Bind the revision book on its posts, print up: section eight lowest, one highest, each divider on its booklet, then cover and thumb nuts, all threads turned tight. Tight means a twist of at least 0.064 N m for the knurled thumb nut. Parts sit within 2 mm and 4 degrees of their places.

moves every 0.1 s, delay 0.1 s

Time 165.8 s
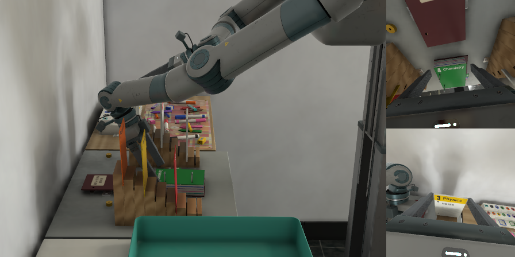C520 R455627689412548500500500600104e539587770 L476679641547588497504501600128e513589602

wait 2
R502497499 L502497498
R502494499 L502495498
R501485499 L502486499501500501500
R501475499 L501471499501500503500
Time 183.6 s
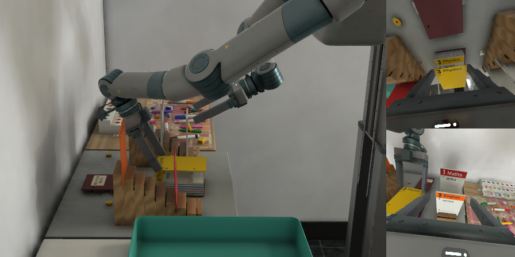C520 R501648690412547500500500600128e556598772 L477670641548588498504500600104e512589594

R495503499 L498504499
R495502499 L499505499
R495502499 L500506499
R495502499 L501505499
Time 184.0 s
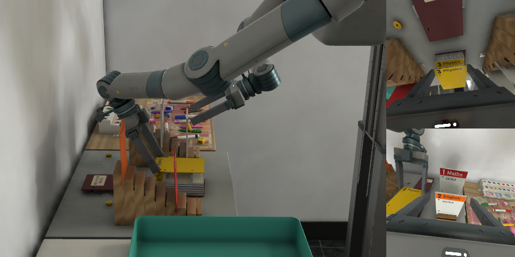C520 R499650690412547500500500600128e555598772 L475672641548588498504500600104e511589596

R495503499 L502504499
R494502499 L501503499
R495502499 L500501499
R496501499 L500500499
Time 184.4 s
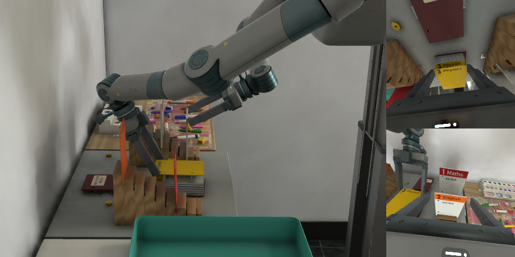C520 R497651690412547500500500600128e555598771 L475674641548588498504500600104e511588598

L502499498
L504499498
L505499498
L503500499
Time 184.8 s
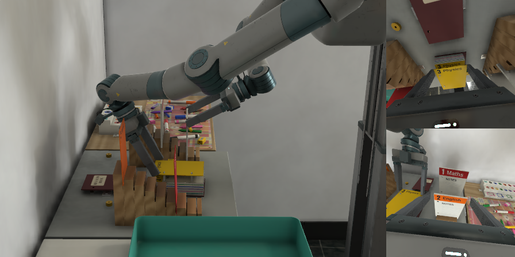C520 R496651690412547500500500600128e554598771 L475674641548588498504500600104e512589597

L501500500
L500500500
L498499500
L499499499
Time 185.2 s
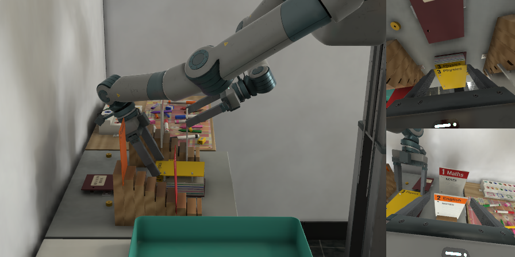C520 R496651690412547500500500600128e554598771 L475674641548588498504500600104e511588598

L502499498
L504499498
L505499499
hold
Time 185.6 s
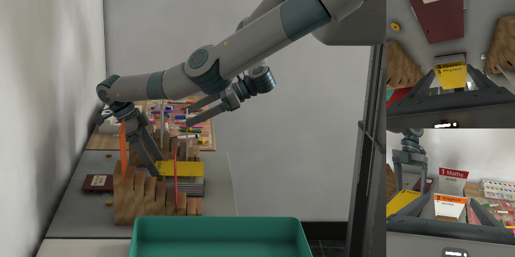C520 R496651690412547500500500600128e554598771 L476674641547588498504500600104e512589597

L501499500
L499499500
L498499500500500500500
L499499499
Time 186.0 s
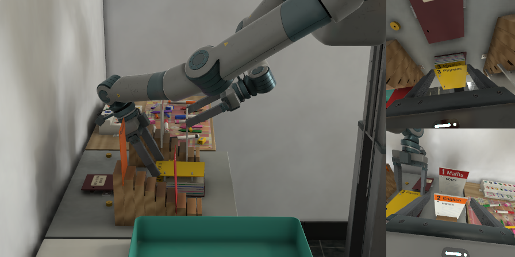C520 R496651690412547500500500600128e554598771 L475674641548588498504500600104e511588599

L502499498
L502501498500500501500
L503503499
L502504499500500501500
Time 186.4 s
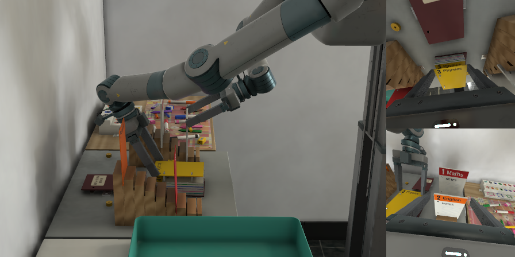C520 R496651690412547500500500600128e554598771 L475675641547588498504500600104e512589598

L502503499500500502500
L502503499
L502503499500500502500
L501503499
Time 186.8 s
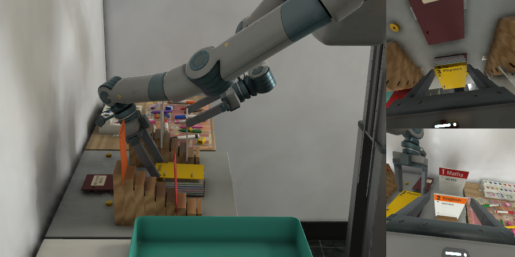C520 R496651690412547500500500600128e554598771 L476676641546589497504501600104e512590597

L501503499501500501500
L501502499501500501500
hold
hold
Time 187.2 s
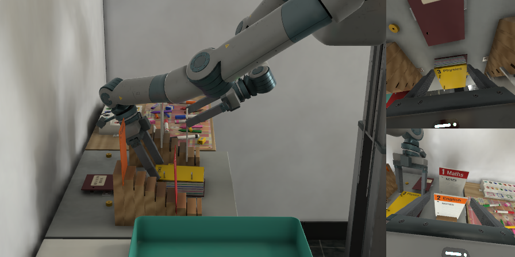C520 R496651690412547500500500600128e554598771 L475678641545589498504500600104e513590597

hold
R501499499500500500468 L502499499500500500524
hold
hold
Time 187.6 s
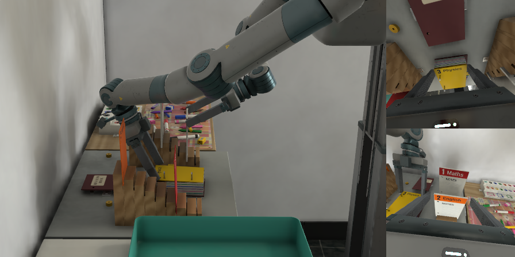C520 R496651690412547500500500600114e554598771 L475678641545590498504500600121e513591597

hold
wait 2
R501497499
R501494499e495496500 L501498499
R501486499e494494502 L501495499
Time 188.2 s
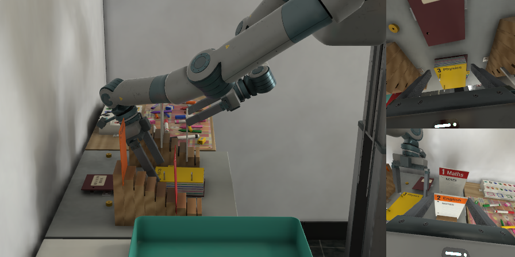C520 R496651690412547500500500600104e554598771 L475678641545589498504500600128e513591597

R501473499e493491504 L501488499
R501463499e492490505 L501478499500500502500
R501458499e491489505 L502466499500500504500e497499473
R501461498e491491502 L502457497500500508500e498500461
